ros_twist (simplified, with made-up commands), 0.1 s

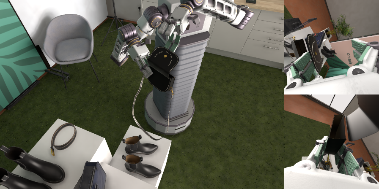R 468 -456 422, 84 21 -50, 38 -88 27, 31. L 519 -414 603, 52 -74 -42, 24 -34 91, 112. Camera 1056 -718 1021, -60 22 -77, 36 93 -2

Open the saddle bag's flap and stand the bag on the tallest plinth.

right_twist: {linear: {x: 0.000, y: 0.000, z: 0.000}, angular: {x: 0.00, y: 0.00, z: 0.00}}
right_gripper: {position: 0.030}
left_twist: {linear: {x: 0.002, y: 0.002, z: 0.006}, angular: {x: 0.00, y: 0.00, z: 0.00}}
left_gripper: {position: 0.112}
